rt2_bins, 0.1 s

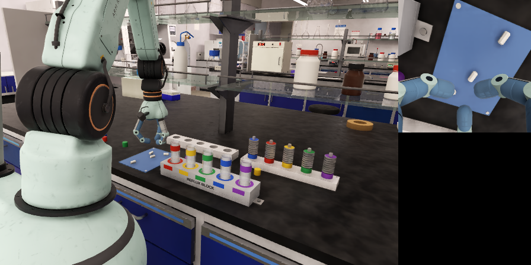R 348 166 884, 0 -1 -100, 17 99 -1, 26, tips 0 -21 133, 18 10 133, -18 10 132. Base. Camera -284 -437 1205, 79 53 -31, 56 -83 2

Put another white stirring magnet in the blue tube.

0 129 130 120 128 129 127 209 128 128 128 128 128 128 128 128 128 128 128 128
